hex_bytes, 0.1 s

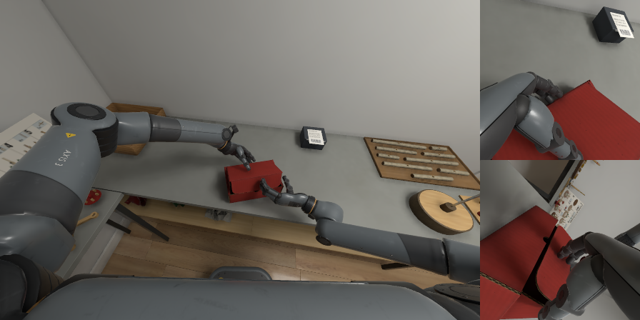R 138 563 333, -35 7 94, -94 -5 -34, 86, tips 17 -5 124, 28 97 126, 6 98 125, -17 98 121. L 44 576 437, 63 55 -55, -20 -57 -80, 91, tips 17 7 124, 28 -99 125, 6 -101 125, -18 -102 121. Base. Head 1 52. Camera 1467, 0 78 62, 100 0 0

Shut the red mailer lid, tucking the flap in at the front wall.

8008008008008008001BE8008008008008008008008008008008008008008008008008008000008008008008008008008008008007FD81180E800800800800800
